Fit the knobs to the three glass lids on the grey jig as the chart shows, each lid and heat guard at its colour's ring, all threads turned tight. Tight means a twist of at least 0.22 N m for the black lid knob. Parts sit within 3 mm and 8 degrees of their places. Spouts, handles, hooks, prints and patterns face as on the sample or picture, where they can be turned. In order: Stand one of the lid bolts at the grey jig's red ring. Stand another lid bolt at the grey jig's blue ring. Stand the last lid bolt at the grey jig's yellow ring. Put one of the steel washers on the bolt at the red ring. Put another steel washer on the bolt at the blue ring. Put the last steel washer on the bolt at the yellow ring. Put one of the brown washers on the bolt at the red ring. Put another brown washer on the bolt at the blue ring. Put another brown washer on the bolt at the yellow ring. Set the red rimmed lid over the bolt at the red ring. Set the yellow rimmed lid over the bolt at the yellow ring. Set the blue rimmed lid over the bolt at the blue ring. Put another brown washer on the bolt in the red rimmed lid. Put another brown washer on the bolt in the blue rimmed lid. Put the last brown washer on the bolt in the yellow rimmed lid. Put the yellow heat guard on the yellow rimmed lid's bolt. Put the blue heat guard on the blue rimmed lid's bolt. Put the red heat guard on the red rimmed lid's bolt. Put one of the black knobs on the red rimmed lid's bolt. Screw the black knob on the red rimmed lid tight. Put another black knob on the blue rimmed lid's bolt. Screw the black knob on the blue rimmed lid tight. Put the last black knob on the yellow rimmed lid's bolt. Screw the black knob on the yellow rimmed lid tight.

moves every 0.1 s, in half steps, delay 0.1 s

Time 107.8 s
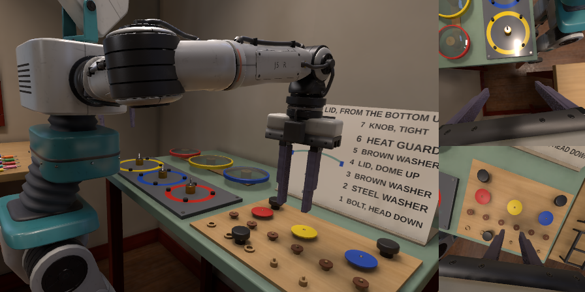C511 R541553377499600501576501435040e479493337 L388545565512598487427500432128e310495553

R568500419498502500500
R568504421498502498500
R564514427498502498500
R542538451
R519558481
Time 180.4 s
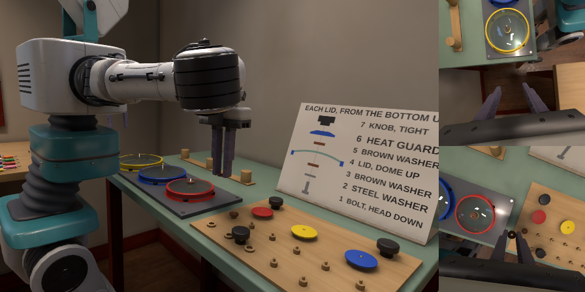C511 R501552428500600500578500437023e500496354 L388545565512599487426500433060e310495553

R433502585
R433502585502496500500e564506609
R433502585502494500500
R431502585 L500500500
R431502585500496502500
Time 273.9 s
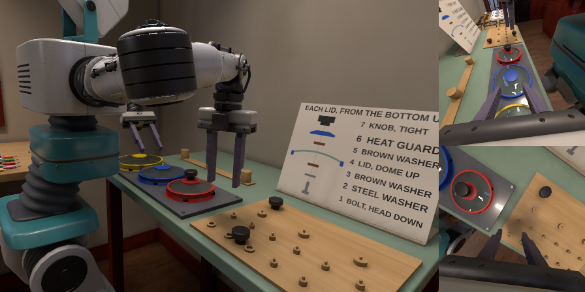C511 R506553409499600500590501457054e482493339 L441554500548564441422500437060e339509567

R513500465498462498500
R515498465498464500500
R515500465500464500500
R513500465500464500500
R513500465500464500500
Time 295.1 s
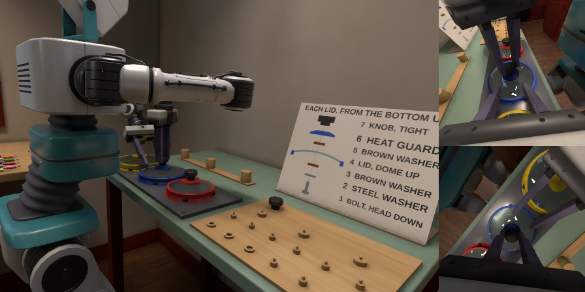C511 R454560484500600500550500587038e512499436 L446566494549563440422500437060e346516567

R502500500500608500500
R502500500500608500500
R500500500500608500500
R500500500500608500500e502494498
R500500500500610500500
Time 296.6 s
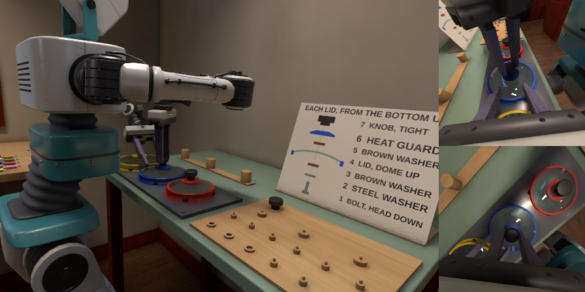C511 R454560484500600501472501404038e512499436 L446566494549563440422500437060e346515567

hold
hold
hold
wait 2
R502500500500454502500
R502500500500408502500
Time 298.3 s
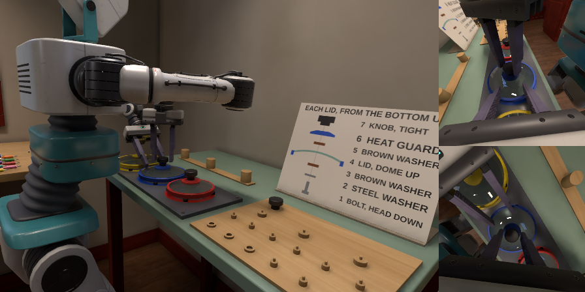C511 R454560484499600500600501505048e512499436 L446566494549563440422500437060e346516567

R500500500500392500500
R500500502500392502500e500496500
R502500502500390500500
R502500500500390500500
R500500500500392500500
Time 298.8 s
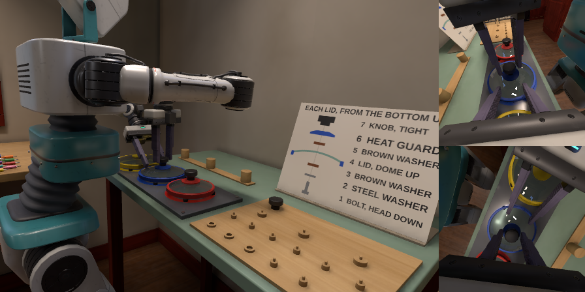C511 R454560484500600499537501593048e512499437 L446566494549563440422500437060e346516567

R500500500500392500500
R500500500500390500500
R500500500500390500500e502494498
R500502500500392500500
R502500500500392500500
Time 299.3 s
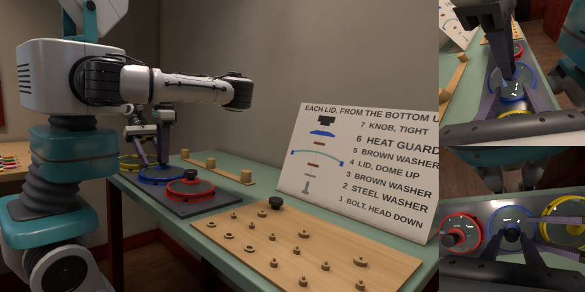C511 R454560484501600499448501585048e512499437 L446566494549563440422500437060e346516567

R502500500500390502500
R500500500500390502500
R500500502500392500500
R500500502500392500483
R500502500500392500500e500496500
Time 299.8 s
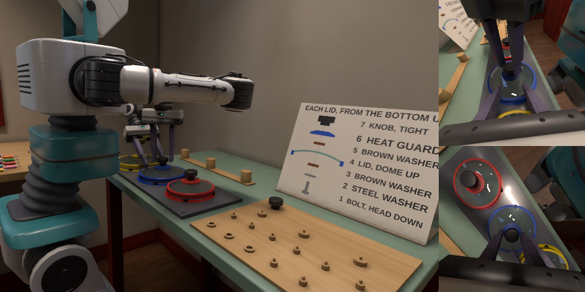C511 R454560484501600500401501489048e512500437 L446566494549563440422500437060e346516567

R500502500500398500500
R502500500500436500500
R500500500500486502500
R500500500500542500500
R500500500500586500500
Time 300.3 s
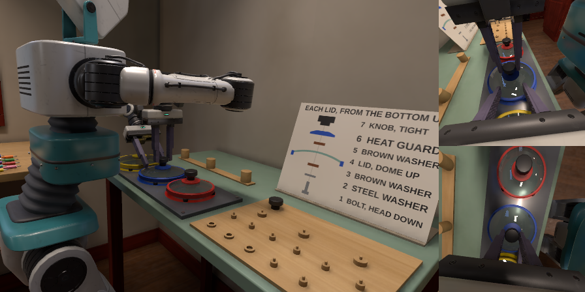C511 R454560484500600500422500437038e512500436 L446566494549563440422500437060e346517567

R500500500500606500490
R502500500500608500500
R500500500500608500500
R500500500500608500500
R500500500500608500500e500492500
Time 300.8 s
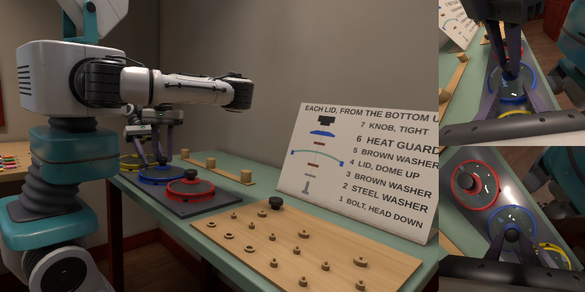C511 R454560484500600500406500534038e512500437 L446566494549563440422500437060e346517567

R500500500500610500500
R500500500500610500500
R500500500500608500500
R500500500500608500500
R500500500500608500500
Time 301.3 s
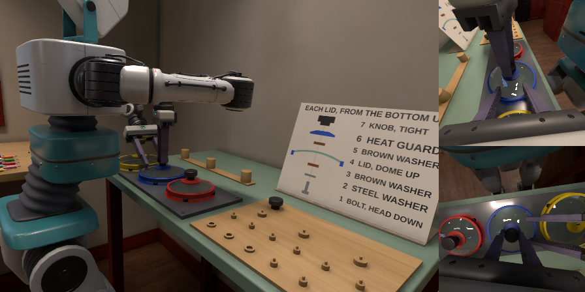C511 R454560484500600500480500598038e512500437 L446566494549563440422500437060e346516567

R500500500500608500500
R500500500500610500500
R500500500500610500500e500492500
R500500500500608500500
R500500500500608500500
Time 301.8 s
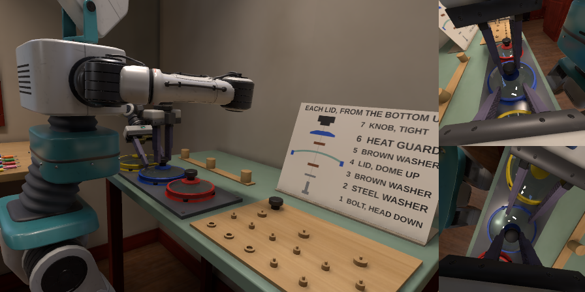C511 R454560484500600500574500568038e512499436 L446566494549563440422500437060e346516567

R500500500500608500500
R500500500500608502500
R500500500500608502500
R500500500500610500500
R500500500500610500500
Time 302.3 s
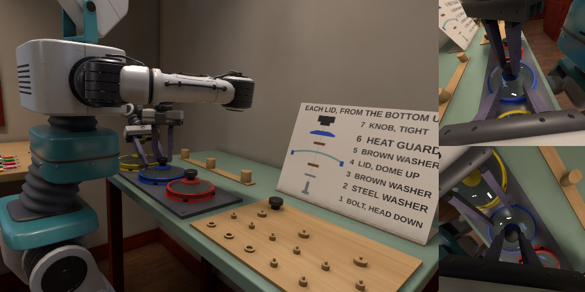C511 R454560484500600500596500472038e512500436 L446566494549563440422500437060e346516567

R500500500500608500500e500492500
R500500500500608502500
R500500500500608502500
R500500500500608500500
R500500500500608500500
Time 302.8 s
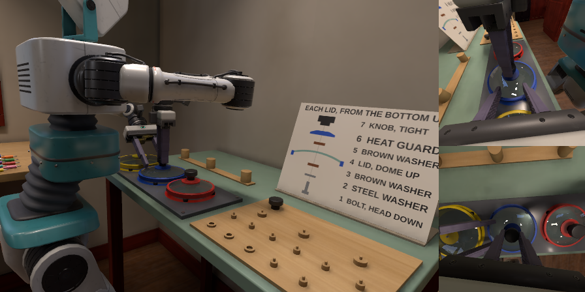C511 R454560484500600501536501407038e512499436 L446566494549563440422500437060e346516567

R500500500500602500510
R502500500500568502500
R500500500500530502500
hold
hold
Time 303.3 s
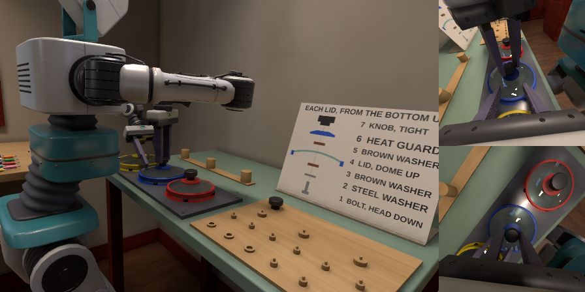C511 R454560484500600501465500406048e512499436 L446566494549563440422500437060e346516567

hold
R502500500
hold
hold
hold
R500500502500454500500e498492504
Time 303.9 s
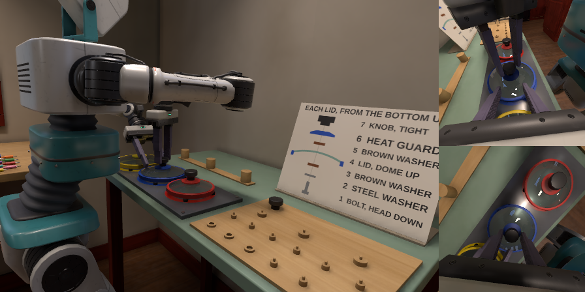C511 R454560484500600500465500406048e512499436 L446566494549563440422500437060e346516567

R500500502500410500500
R500500500500394500500
R500500500500392500500
R502500500500390500500
R502500500500390500500
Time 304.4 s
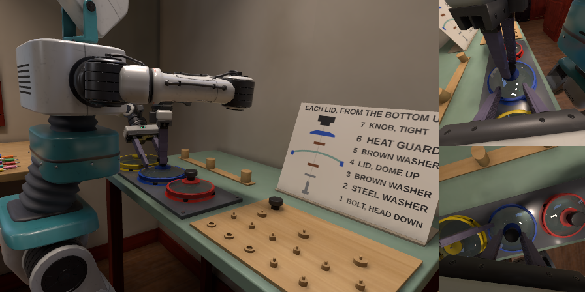C511 R454560484499600500547500412048e512499436 L446566494549563440422500437060e346516567

R500500500500392500500e502496498
R500500500500392500500
R500500500500390500500
R500502500500390500500
R502500500500392500500
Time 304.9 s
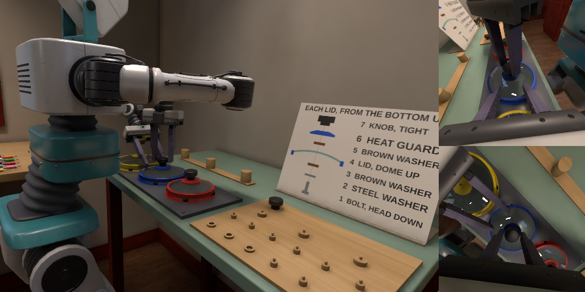C511 R454560484499600500600501495048e512500436 L446566494549563440422500437060e346516567

R502500500500392500500
R500500500500392500500e498496504
R500500502500392500500
R500500502500390500500
R500500500500390500500
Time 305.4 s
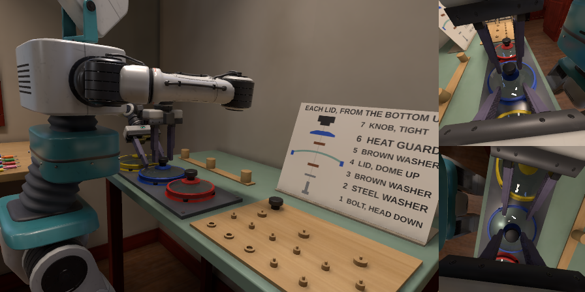C511 R454560484500600499556501583048e512500437 L446566494549563440422500437060e346516567

R500500500502392500500
R500502500502392500500e502496496
R502502500500390500500
R502500500500390500500
R500500500500392500500
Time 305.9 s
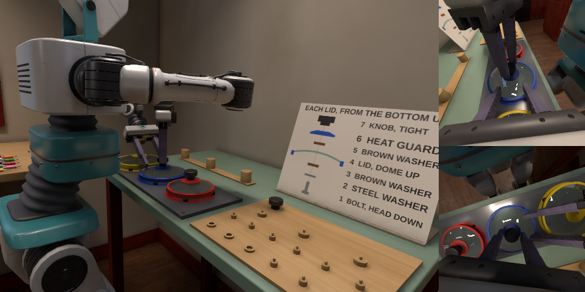C511 R454560484500600500467500594048e512499437 L446566494549563440422500437060e346516567

R500500500500392500500
R500500500500392500500
R500500502500392500500
R502500502500390500500
R502500500500390500483e502496496
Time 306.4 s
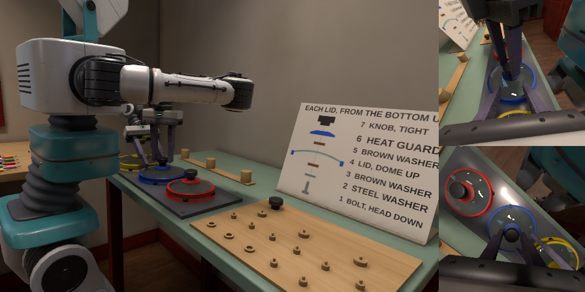C511 R454560484501600500401501510048e512500437 L446566494549563440422500437060e346516567

R500500500500392500500
R500500500500400500500
R500502500500436500500
R500502500500484500500
R500502500500542500500
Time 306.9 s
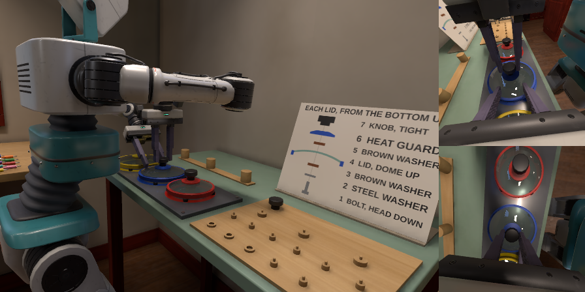C511 R454560484500600501422501437038e512500436 L446566494549563440422500437060e346516567

R500502500500586500500
R502502500500602500490
R502502500500604502500e500496498
R500502500500606500500
R500502500500606500500
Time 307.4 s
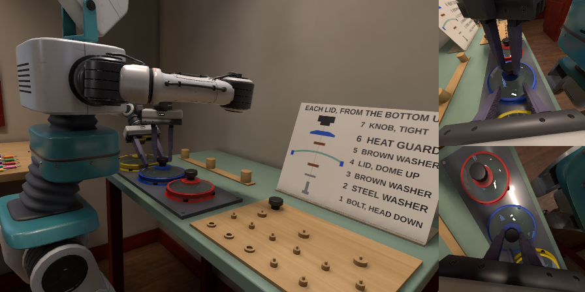C511 R454560484500600500401500513038e512499437 L446566494549563440422500437060e346516567

R500502500500606500500
R500502500500606500500
R500502500500606500500e500494502
R500502500500606500500
R500502500500606502500
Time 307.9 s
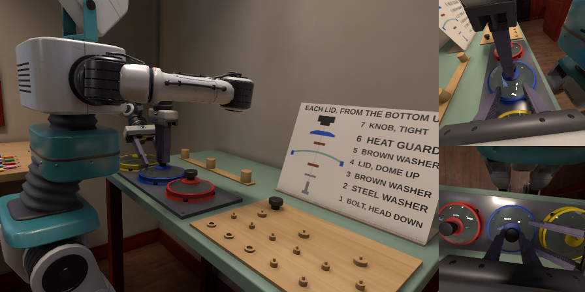C511 R454560484501600500457501590038e512499437 L446566494549563440422500437060e346517567

R500502500500606500500
R500502500500606500500
R500502500500606500500
R500502500500606500500
R500502500500606500500
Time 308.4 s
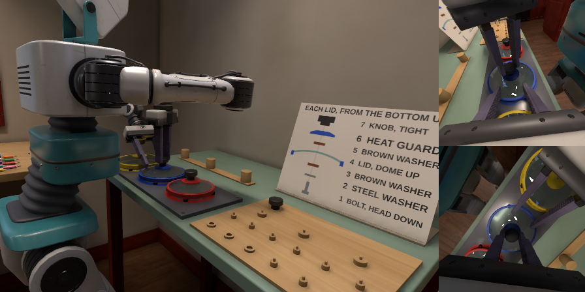C511 R454560484500600500544500590038e512499437 L446566494549563440422500437060e346517567

R500502500500606500500
R500502500500606500500
R500502500500606500500
R500502502500606500500e502492498
R500502502500606500500
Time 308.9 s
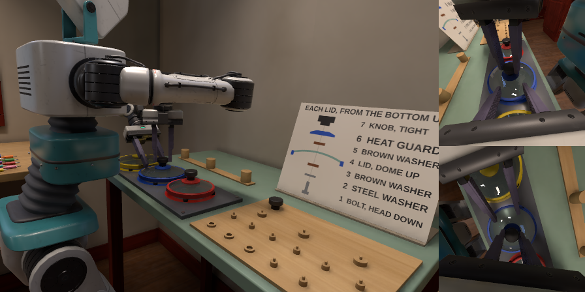C511 R454560484500600500600500501038e512499437 L446566494549563440422500437060e346517567

R500502500500606500500
R502502500502606500500
R502502500502606500500
R500502500500606500500
R500502500500602500500
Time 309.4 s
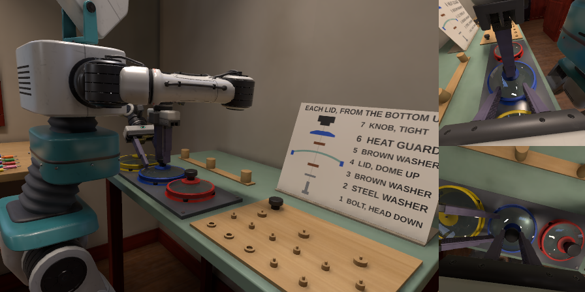C511 R454560484500600501555501416038e512499436 L446566494549563440422500437060e346517567

R502502500500578500500
R502502500500550500500
R502502500500526500500
hold
hold
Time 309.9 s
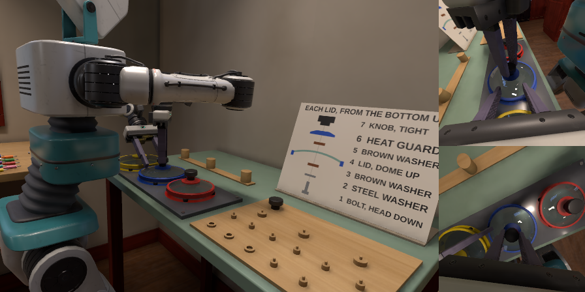C511 R454560484500600501507501400038e512499436 L446566494549563440422500437060e346517567

R502502500500546500500
R502502500500584500510
R502502500500566500500
R502502500500530500500
R500502500500512500500
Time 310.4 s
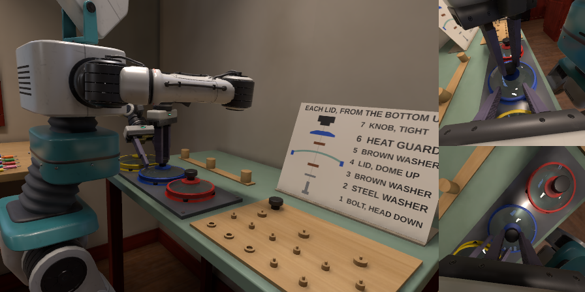C511 R454560484500600501467501406038e512499436 L447566495549563440423500437059e346517567

hold
R500500502
hold
hold
hold
R500500500500462500500
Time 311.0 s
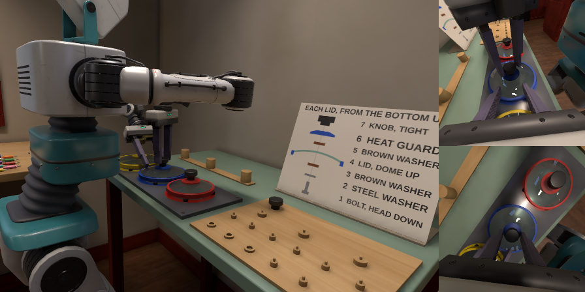C511 R454561484500600500463501407048e512499436 L447566494549563440423500437060e346517567

R500500500500426500500
R500500500500414500500
R502500500500414500500
R502500500500412500500
R500500500500412500483e500496500
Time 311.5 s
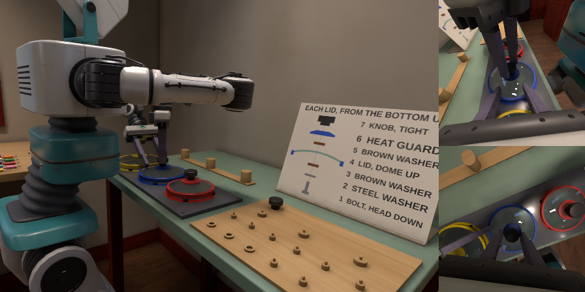C511 R454560484500600501531501405048e512500436 L447566494549563440423500437060e346517567

R500500500500414500500
R500500500500420500500
R500500500500450500500
R500500500498486500500
R500500500498528500500
